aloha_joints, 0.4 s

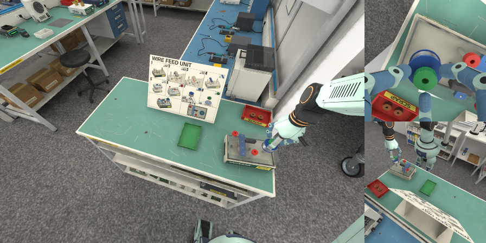R joints 6 17 113 1 43 -98, 428 -42 981, 1 0 -100, -3 100 0, 42, tips 0 -29 147, 25 14 147, -25 14 147. Torso joints 284. Base. Camera 41 232 1525, 55 18 -82, 31 -95 0
[0.098, 0.291, 1.968, 0.025, 0.749, -1.711, 0.29, 0.000, -0.029, 0.147, 0.025, 0.014, 0.147, -0.025, 0.014, 0.147, 0.284, 0.000, 0.000, 0.000]

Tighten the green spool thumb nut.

[0.095, 0.295, 1.971, 0.018, 0.742, -2.662, 0.22, 0.000, -0.024, 0.147, 0.020, 0.011, 0.147, -0.021, 0.012, 0.147, 0.284, 0.000, 0.000, 0.000]
